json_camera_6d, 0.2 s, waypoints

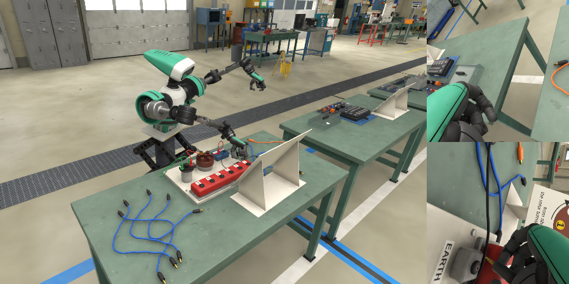R 153 106 1576, -5 94 -34, 98 10 14, 8, tips 17 30 106, 18 63 107, 6 44 74, -10 40 66, -21 39 59. L 308 -359 1903, -4 88 47, -99 -8 8, 16, tips 18 -25 106, 17 -68 108, 6 -44 74, -10 -40 66, -21 -39 60. Base. Camera 917, 4 -88 -48
{"right": {"position": [0.153, 0.106, 1.576], "rotation": [-0.164, 0.328, 0.930, 0.985, 0.105, 0.137], "gripper": 0.008, "thumb": [0.017, 0.030, 0.106], "index": [0.018, 0.063, 0.107], "middle": [0.006, 0.044, 0.074], "ring": [-0.010, 0.040, 0.066], "little": [-0.021, 0.039, 0.059]}, "left": {"position": [0.308, -0.359, 1.903], "rotation": [-0.106, 0.465, -0.879, -0.994, -0.083, 0.076], "gripper": 0.016, "thumb": [0.018, -0.025, 0.106], "index": [0.017, -0.068, 0.108], "middle": [0.006, -0.044, 0.074], "ring": [-0.010, -0.040, 0.066], "little": [-0.021, -0.039, 0.060]}, "base": [0.000, 0.000, 0.000]}

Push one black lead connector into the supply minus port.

{"right": {"position": [0.152, 0.104, 1.572], "rotation": [-0.088, 0.308, 0.947, 0.995, 0.081, 0.066], "gripper": 0.009, "thumb": [0.018, 0.030, 0.106], "index": [0.017, 0.065, 0.108], "middle": [0.006, 0.044, 0.074], "ring": [-0.010, 0.040, 0.066], "little": [-0.021, 0.039, 0.059]}, "left": {"position": [0.308, -0.359, 1.903], "rotation": [-0.106, 0.466, -0.878, -0.994, -0.083, 0.076], "gripper": 0.016, "thumb": [0.018, -0.025, 0.106], "index": [0.017, -0.068, 0.108], "middle": [0.006, -0.044, 0.074], "ring": [-0.010, -0.040, 0.066], "little": [-0.021, -0.039, 0.059]}, "base": [0.000, 0.000, 0.000]}
